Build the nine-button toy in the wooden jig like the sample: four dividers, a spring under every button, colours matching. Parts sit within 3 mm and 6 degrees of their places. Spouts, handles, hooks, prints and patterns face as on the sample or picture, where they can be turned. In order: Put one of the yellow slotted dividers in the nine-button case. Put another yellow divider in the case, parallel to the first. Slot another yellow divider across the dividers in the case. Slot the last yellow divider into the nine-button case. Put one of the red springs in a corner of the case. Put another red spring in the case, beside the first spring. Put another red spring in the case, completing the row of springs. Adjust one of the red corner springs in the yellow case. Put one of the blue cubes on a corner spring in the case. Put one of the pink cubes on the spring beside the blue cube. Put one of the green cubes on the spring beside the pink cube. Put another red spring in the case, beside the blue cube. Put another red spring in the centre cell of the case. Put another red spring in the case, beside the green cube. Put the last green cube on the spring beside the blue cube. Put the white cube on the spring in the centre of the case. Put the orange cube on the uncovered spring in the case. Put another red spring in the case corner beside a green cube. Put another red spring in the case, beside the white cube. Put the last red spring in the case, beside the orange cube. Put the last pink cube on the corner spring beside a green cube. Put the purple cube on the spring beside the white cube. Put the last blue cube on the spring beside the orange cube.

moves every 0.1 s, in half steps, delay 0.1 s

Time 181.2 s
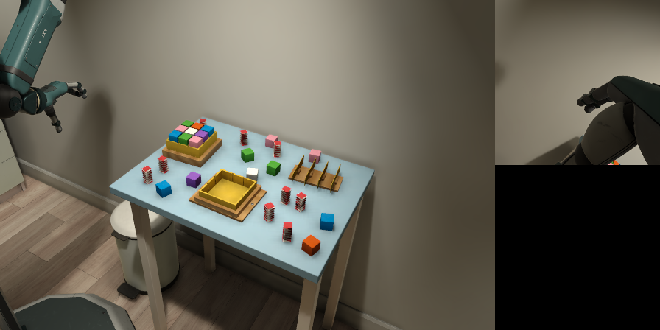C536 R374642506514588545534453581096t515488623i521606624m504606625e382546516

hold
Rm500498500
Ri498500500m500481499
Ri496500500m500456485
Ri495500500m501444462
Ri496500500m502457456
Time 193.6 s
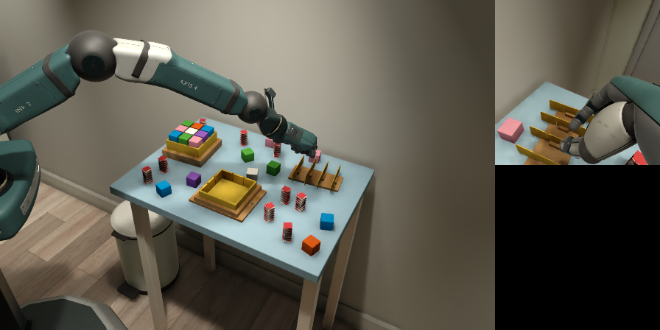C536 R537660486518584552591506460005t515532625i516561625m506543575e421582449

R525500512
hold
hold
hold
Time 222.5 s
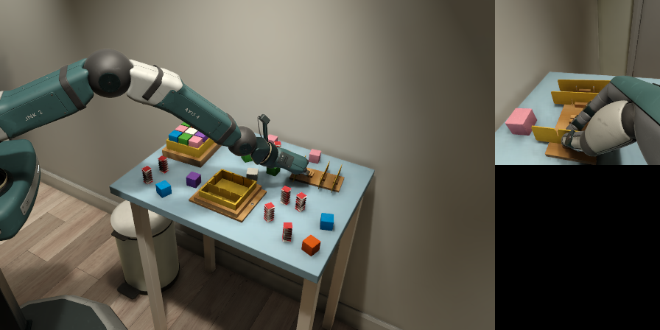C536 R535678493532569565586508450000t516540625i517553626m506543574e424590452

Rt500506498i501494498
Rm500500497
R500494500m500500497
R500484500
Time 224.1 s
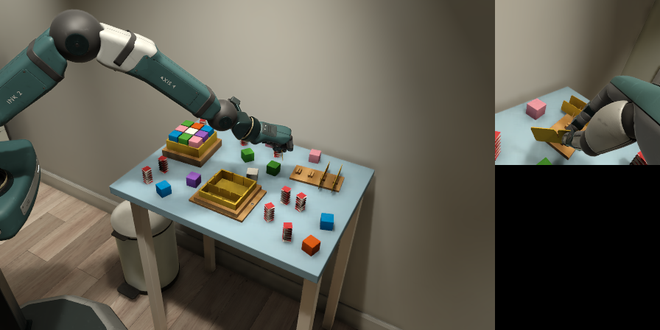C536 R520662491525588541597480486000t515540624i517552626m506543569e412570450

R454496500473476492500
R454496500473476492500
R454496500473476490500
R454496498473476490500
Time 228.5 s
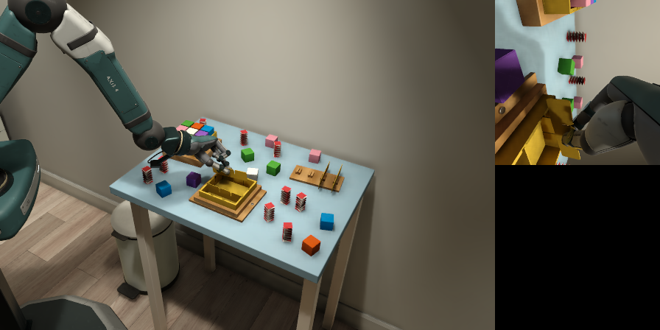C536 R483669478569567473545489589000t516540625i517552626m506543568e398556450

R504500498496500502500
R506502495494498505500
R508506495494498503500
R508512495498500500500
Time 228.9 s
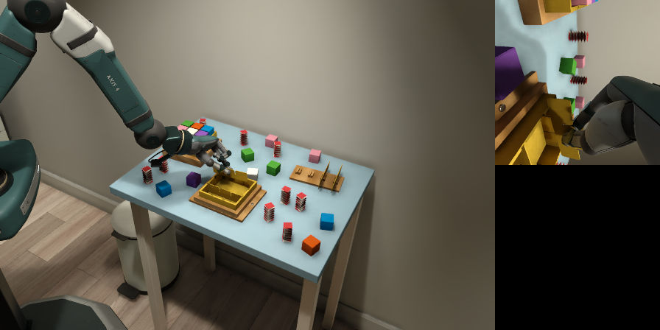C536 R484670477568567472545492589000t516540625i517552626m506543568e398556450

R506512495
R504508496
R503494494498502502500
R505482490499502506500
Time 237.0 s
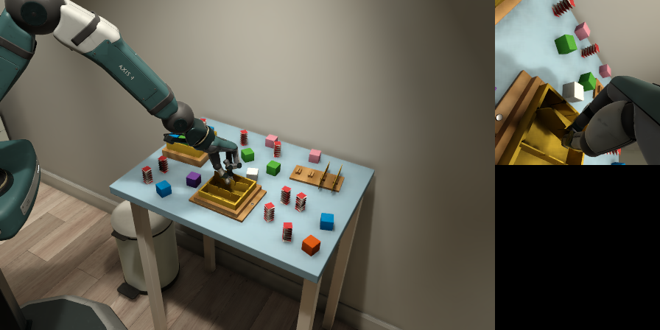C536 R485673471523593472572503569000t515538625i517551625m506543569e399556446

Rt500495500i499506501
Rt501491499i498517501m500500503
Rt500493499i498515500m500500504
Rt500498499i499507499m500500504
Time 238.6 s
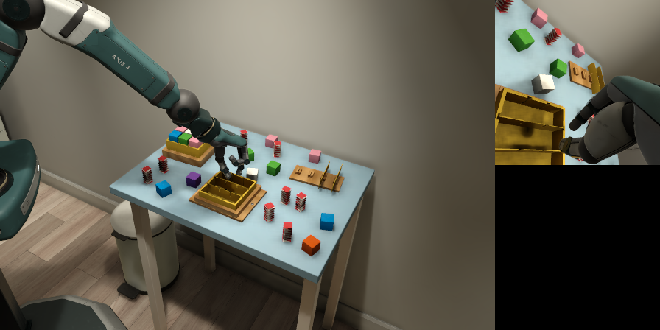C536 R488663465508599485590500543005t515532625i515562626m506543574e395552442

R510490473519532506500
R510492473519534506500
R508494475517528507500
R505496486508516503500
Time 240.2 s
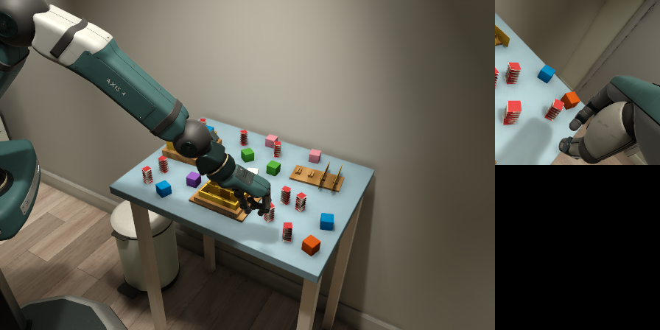C536 R501661424508599515596497472005t515532625i515562626m506543574e399554427

R527500395511534493500
R529500395511534493500
R529500393511532493500
R527500393511532491500
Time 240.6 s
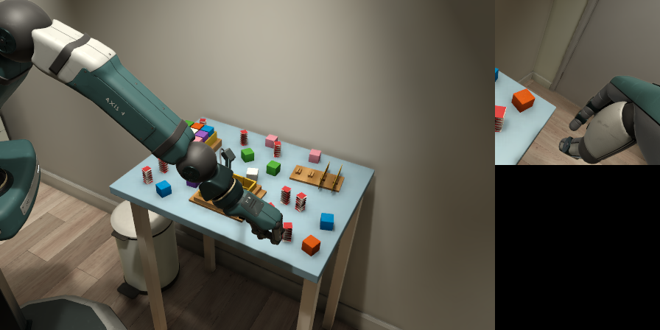C536 R507660403517596521586496449005t515532625i515562626m506543574e403558419

R527502393511532491500
R527502393513532491500
R527500393511530491500
R527500395511530489500
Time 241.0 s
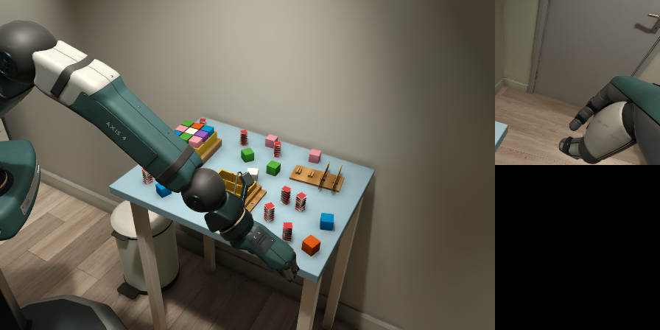C536 R514661381528593525571497430005t515532625i515562626m506543574e407564411

R527500395511530489500
R527502395511528489500
R527500395511528489500
R525500395511528489500
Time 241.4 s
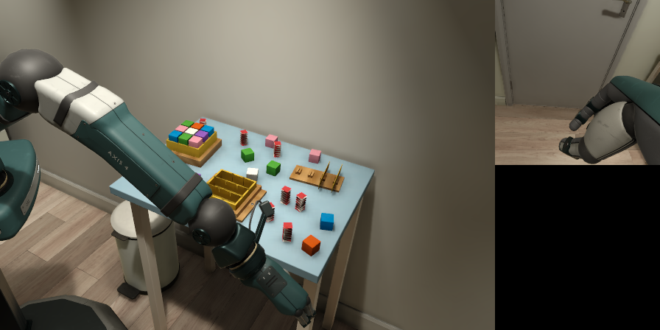C536 R521661360540588525555499416005t515532625i515562626m506543574e411572402

R527500395511526487500
R527502395509526487500
R525502397509524487500
R526502401509524487500
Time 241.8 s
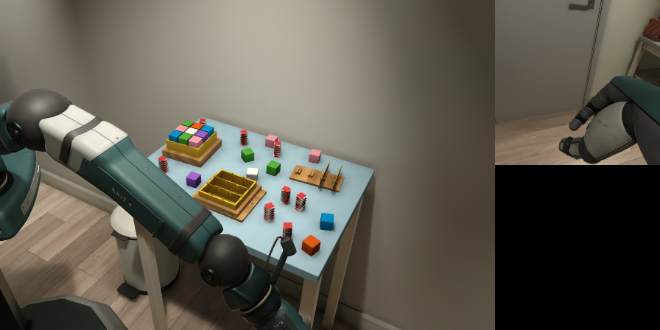C536 R527661338551582524538503408005t515532625i515562626m506543574e415584393

R523502414509520489500
R518502432507516491500
R509500461
hold
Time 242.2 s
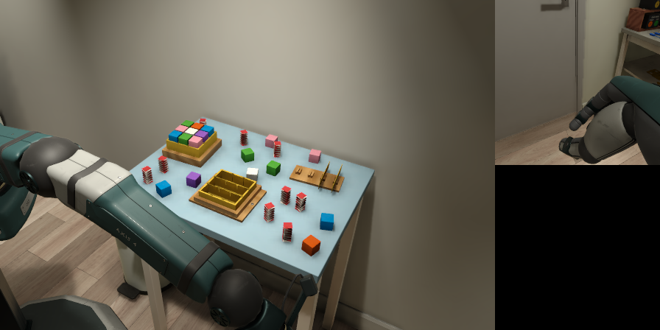C536 R532661322560577521526507404005t515532625i515562626m506543574e417601386

hold
hold
hold
B501500506
R500498500 B502500517
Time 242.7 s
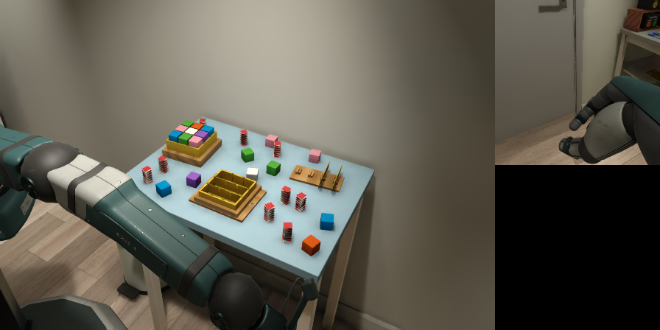C536 R532661321560577521525506404005t515532625i515562626m506543574e418603385

B503500531
R502500504 B503500543
B504500553
R500500502 B505500562
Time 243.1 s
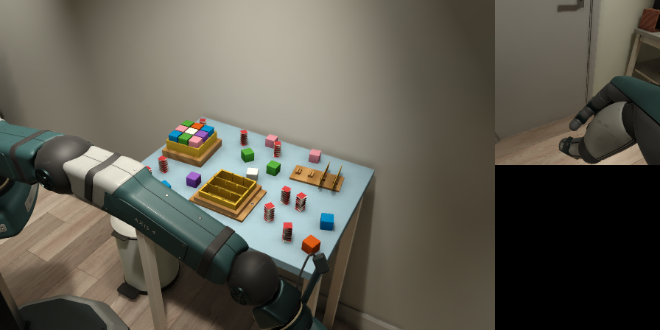C536 R541661337558577526533506406005t515532625i515562626m506543574e422603392

R500500502 B506500569
B507500575
B507501579
B507501580
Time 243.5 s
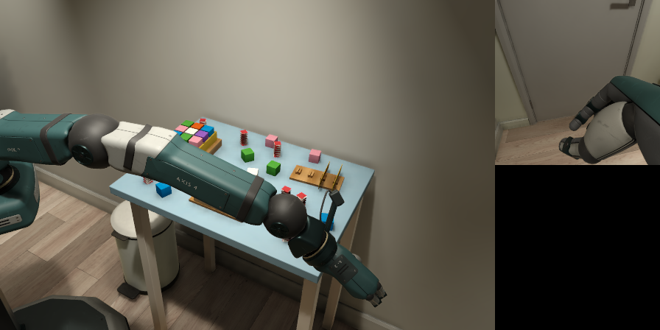C536 R556661381552577537551506414005t515532625i515562626m506543574e429603411

B507500579
B507500576
B507500572
B506500565
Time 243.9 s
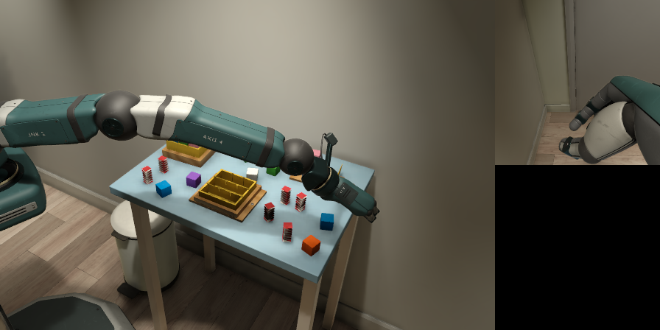C536 R564661434542577548569506428005t515532625i515562626m506543574e433603434

B505500556
B504500545
R501500498 B503500534
R501500498 B502500522
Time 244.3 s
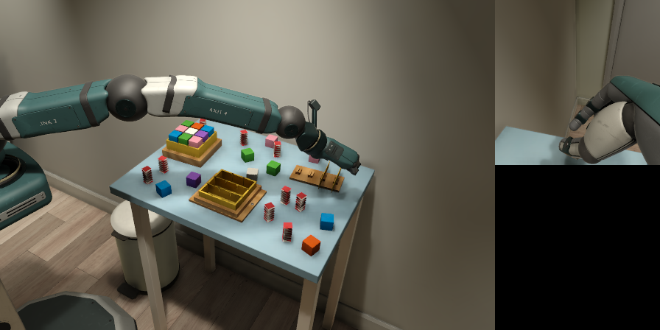C536 R561661474534577554580506441005t515532625i515562626m506543574e432603452

R500500497 B501500510
R500500497
hold
hold
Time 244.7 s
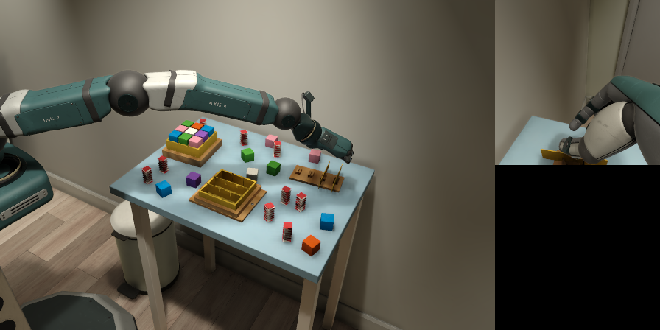C536 R560661483531577555583506444005t515532625i515562626m506543574e432603456

hold
R501516498501502498500
R501534498504502498500
R502548497504504498500
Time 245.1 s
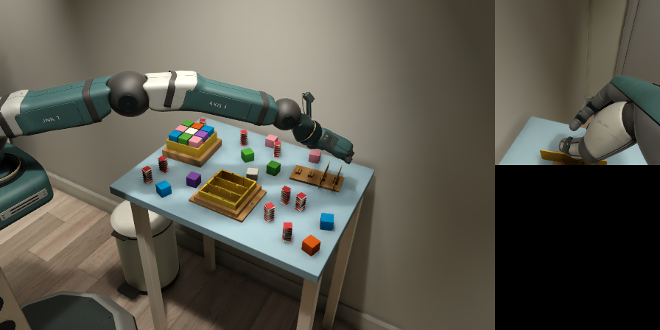C536 R560662483532577555582506444005t515532625i515562626m506543574e432604456

R502552497504504498500
R502552497504504498500
R501548498504504498500
R500538500
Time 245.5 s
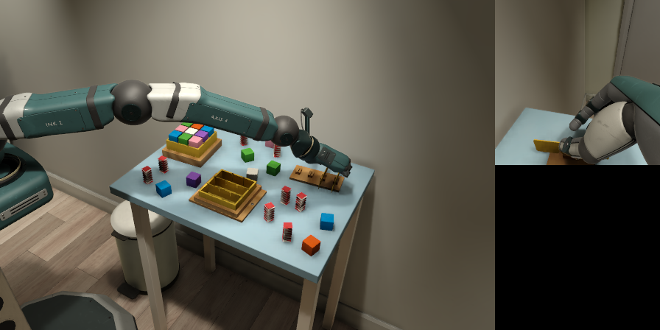C536 R561672482534575557581507442005t515532625i515562626m506543574e433609456

R500526500
R499514502
hold
hold
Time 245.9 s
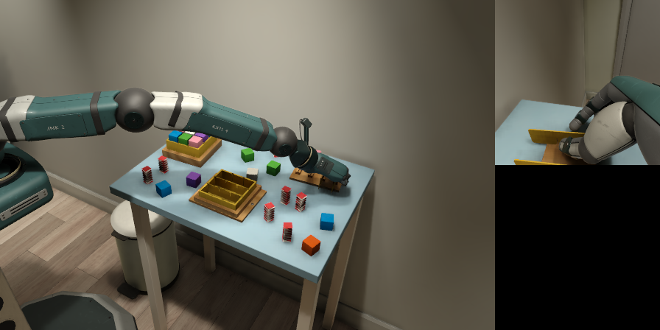C536 R561678482535574557581507441005t515532625i515562626m506543574e434613456

Rt500505500i501495500
hold
R500500500t500506500i501494500
Rt500506500i501494500
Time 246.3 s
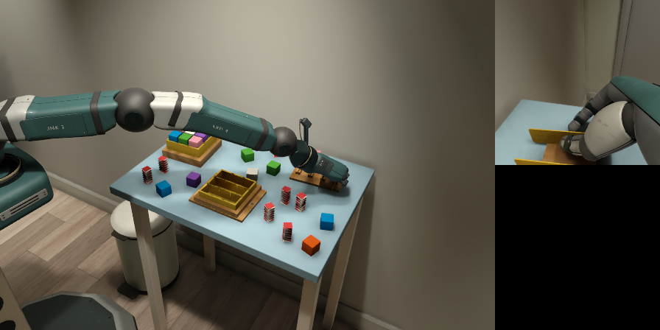C536 R561678482535574557581507441000t515536625i516558626m506543574e434613456

Rt500505500i501494500
R501500498t500503499
Rt500505498i500495498m500500498
Rm500500497
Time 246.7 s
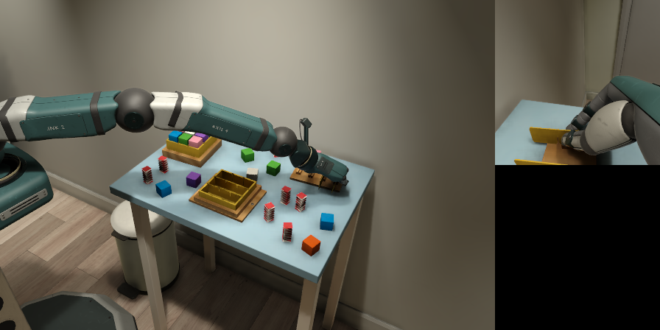C536 R561678482535574557581507441000t515540625i517553626m506543574e434613456

Rt500507498i500495498
Rt500506499m500500497
Rm500500497
hold
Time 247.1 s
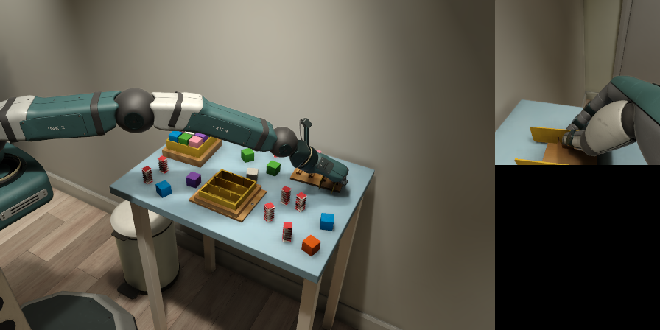C536 R561678482535574557581507441000t515541625i516553626m507543571e434614456

hold
hold
hold
R499500502
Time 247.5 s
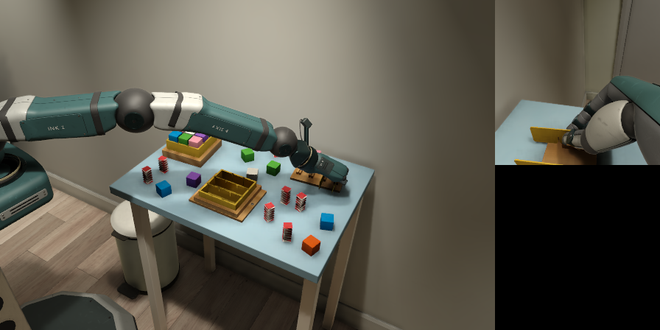C536 R561678482535574557581507441000t515541625i516553626m507543569e434614456

hold
hold
R500500503
hold
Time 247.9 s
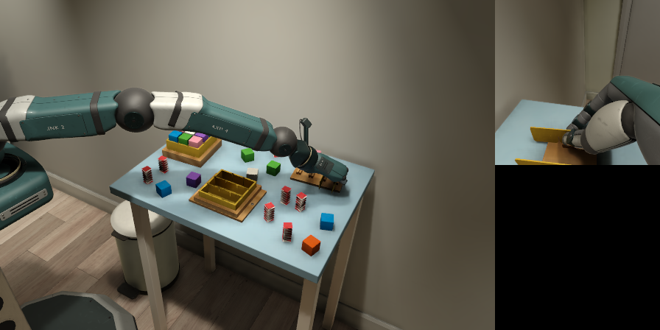C536 R561678482535574557581507441000t515541625i516553626m507543569e434613456

R500492500
R498480499
R496464499
R491454499501500498500
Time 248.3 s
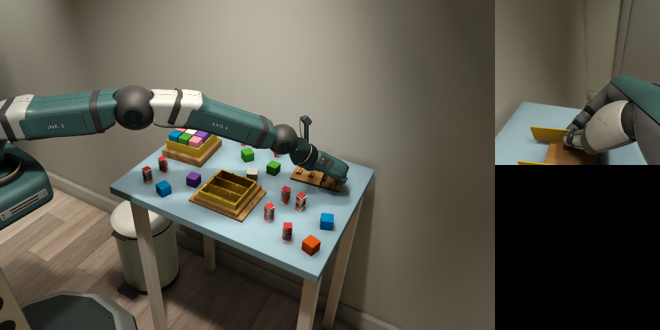C536 R560676482535574557581507441000t515541625i516553626m507543569e433612456

R470450493
R443448486501502498500
R421460479501502498500
R408480477501502498500
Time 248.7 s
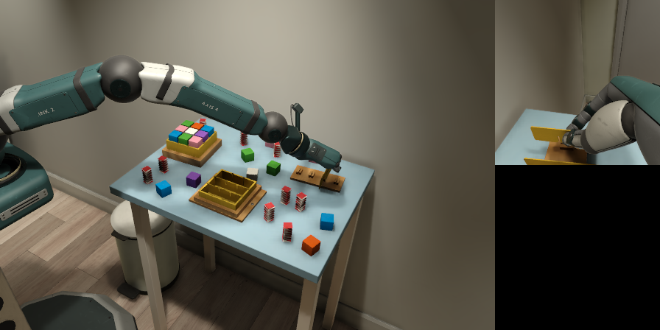C536 R552665480537573558580506441000t515541625i516553626m507543569e429595455

R402494478501502498500
R401500477
R399502478500502500500
R401504480501502498500
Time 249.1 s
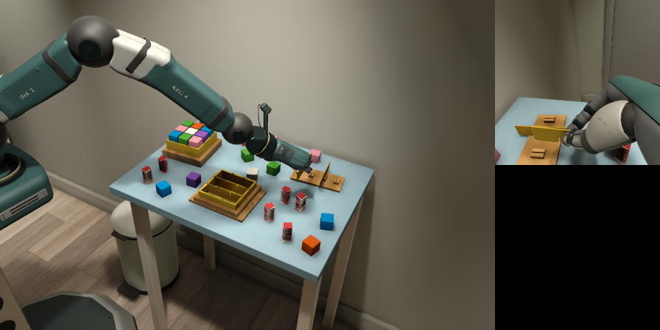C536 R532664475539572558579505439000t515541625i516553626m507543569e419574452

R401502480501502498500
R401502480500502500500
R402502478500502500500
R402504478501504498500
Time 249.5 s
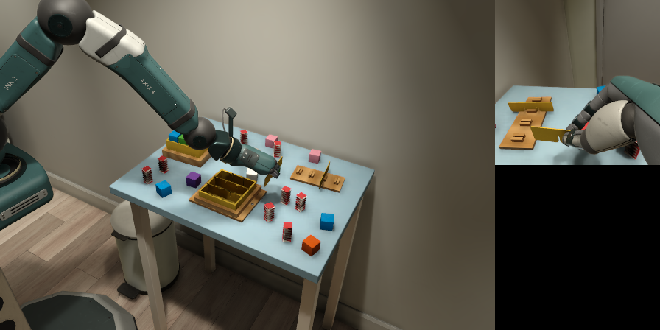C536 R511664470542571557578504438000t515541625i516553626m507543569e409562450

R407508482
R413512483501502498500
R433516486
R453522490500502500500
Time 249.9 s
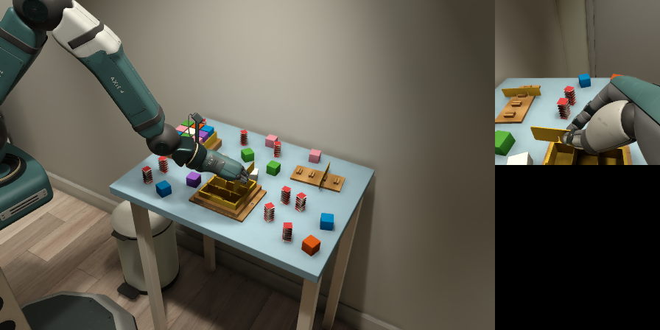C536 R492665466544569557577503436000t515541625i516553626m507543569e401555449

R476518495
R493508500
hold
hold
R498504503500500497500
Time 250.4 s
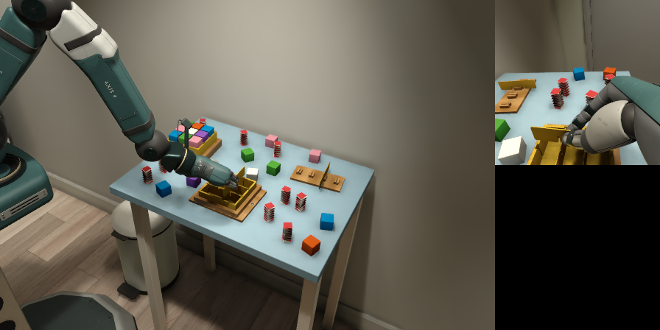C536 R487668465544569557577504436000t515541625i516553626m507543569e401554448

R496510505500498493500
R498514503
R500514500
R498510499
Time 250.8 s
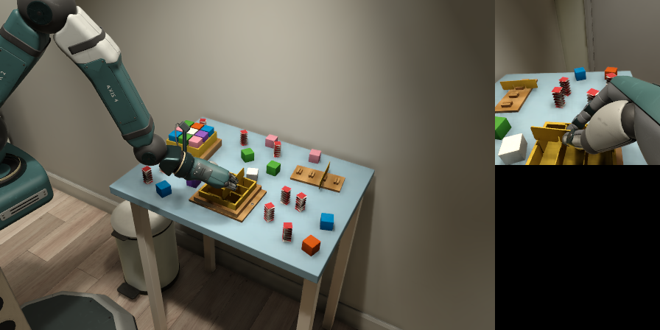C536 R487670465546568557577501436000t515541625i516553626m507543569e403556449

R500504497500500500500
R501502498499500504500
R503502500499500509500
R503502500497498510500
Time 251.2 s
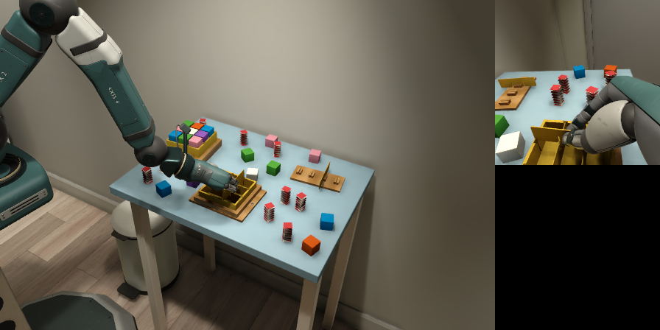C536 R487671465545569557577502436000t515541625i516553626m507543569e404557449

R502502501497498510500
R502502501
R503502502
R502504501
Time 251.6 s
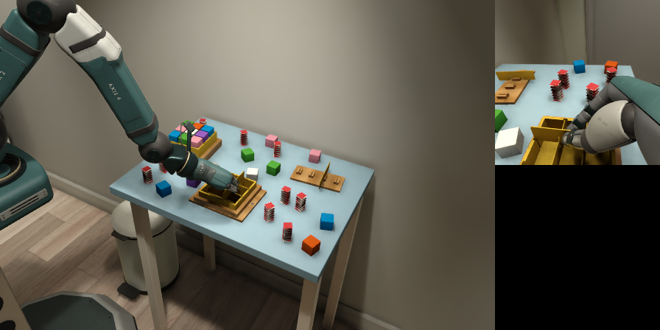C536 R487672465541572556577506437000t515541625i516553626m507543569e403556449

R500506500
hold
R500502500
hold
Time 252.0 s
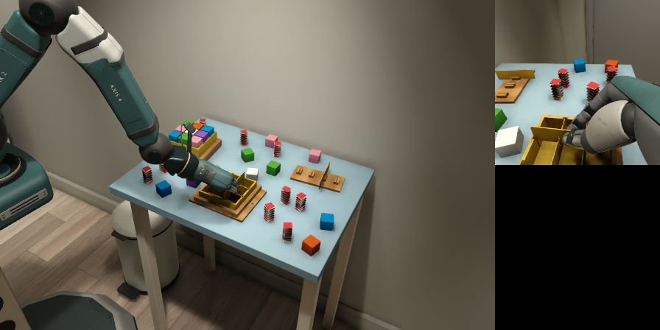C536 R488673465541572556577506437000t515541625i516553626m507543569e403556449

hold
hold
R500504503
R500506503
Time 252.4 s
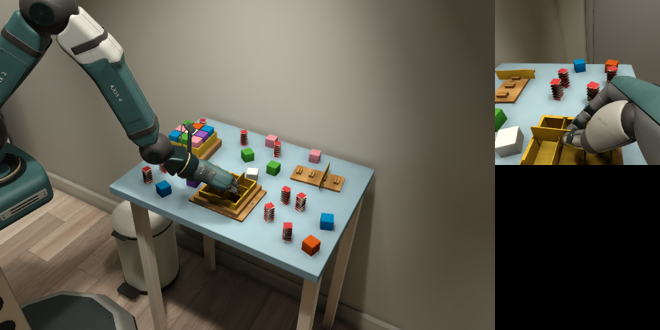C536 R488673465541572556577506437000t515541625i516553626m507543569e403556449

R498508499
R497508498
R499508502
R502506504
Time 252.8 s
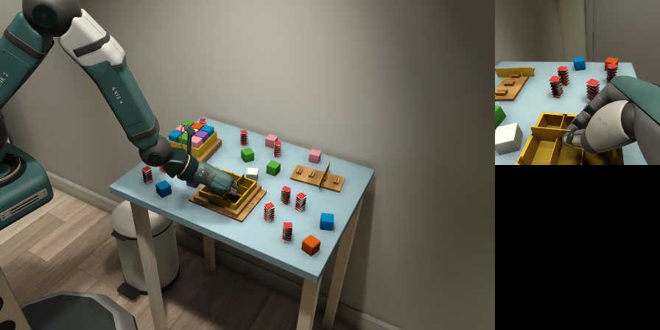C536 R487675465540572556577506437000t515541625i516553626m507543569e405557449

R502506501
R498508496
R500508500t502505498m500500499
R502508504500498500500
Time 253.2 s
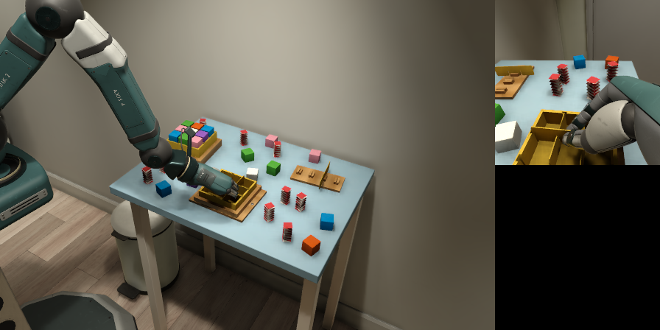C536 R487676465541572556577506437000t515541625i516553626m507543569e406558449

R500508503
R500506500500500500500t501504499i501496499
R500504500t500501500i500499500
R500502500t500499500i500501500
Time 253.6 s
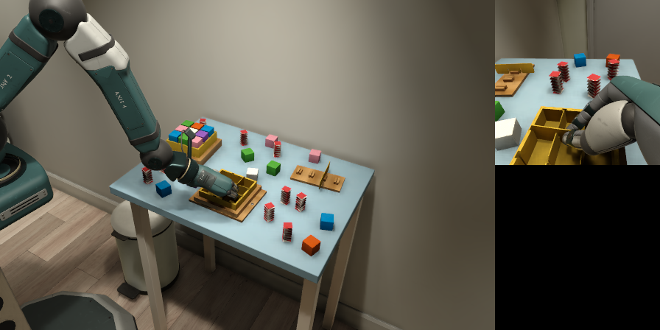C536 R487677466540572556577506437000t515541624i516554626m507543568e407559449

Rt500497500i500503500
Rt500495500i499505500
Rt500491500i499509499m500500503
Rt500493500i499506499m500499503
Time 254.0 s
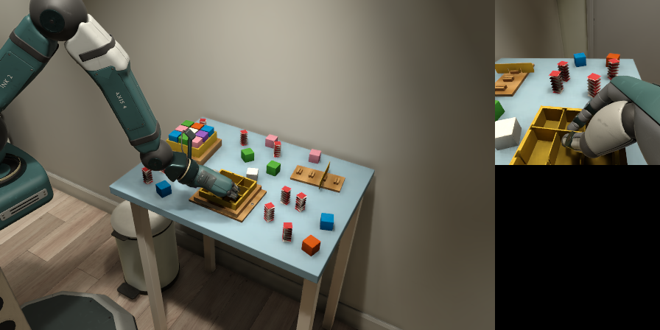C536 R487678466540572556577506437000t515538625i516557626m507543568e407560449

Rt500496500m500499504
Ri500501500m500500502
Rm500500502
Rm500501502
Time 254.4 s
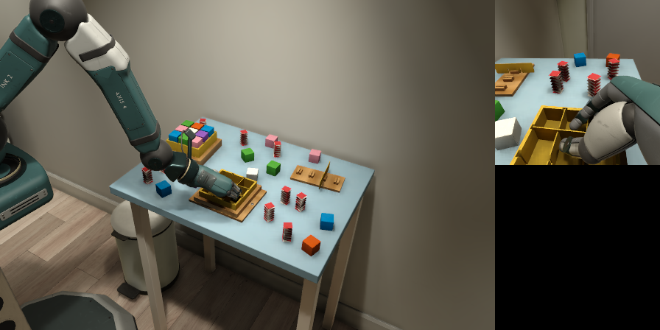C536 R487677466540572556577506437005t515532625i516562625m507543572e407560449

hold
hold
R504480501
R515464503
R543462512500498500500
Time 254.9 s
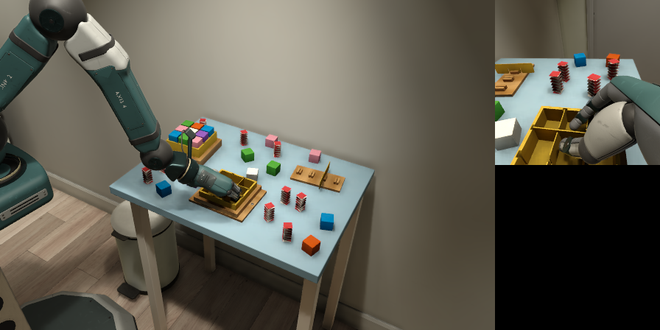C536 R488676466540572556577506437005t515532625i516562625m507544574e406559449

R572472523499496502500
R590480529499496502500
R596482531499496502500
R598482529500496500500
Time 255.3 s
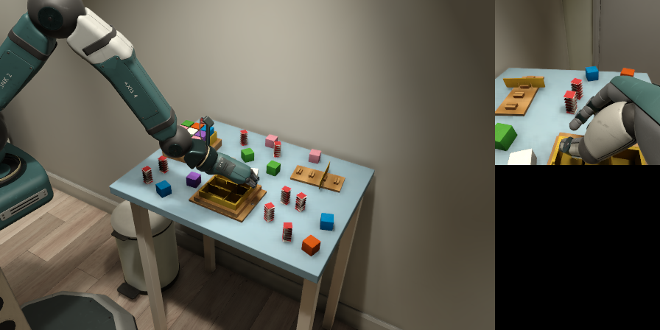C536 R501670470538573557579506439005t515532625i516562625m507544574e407559450

R596482528500496500500
R596482528
R598482529500498500500
R596484528499498502500
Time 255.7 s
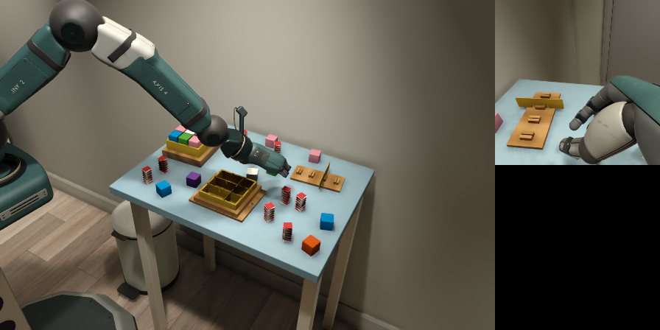C536 R521666476536573558580507441005t515532625i516562625m507544574e414567453

R596484528499496502500
R592484527
R586486525
R569488518
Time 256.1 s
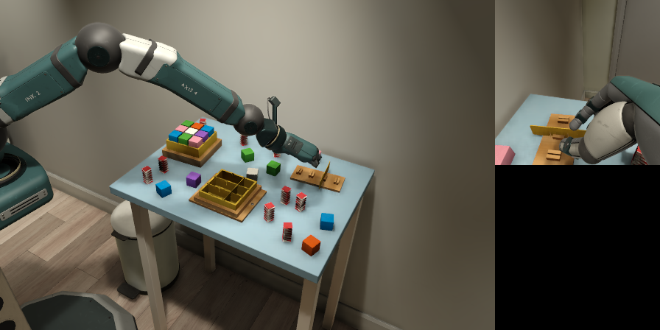C536 R541663483534574558582508443005t515532625i516562625m507544574e423580455

R549492514500498497500
R526494504
R510498500500500500500
hold
